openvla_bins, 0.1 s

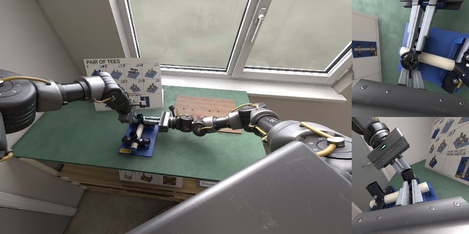R -153 16 728, -99 -9 7, 11 -66 74, 10. L -212 12 730, 11 42 90, -11 91 -41, 8. Base. Camera 656, 0 -63 -77

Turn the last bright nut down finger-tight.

128 128 128 130 128 128 34 128 128 128 128 128 128 1 128 128 128
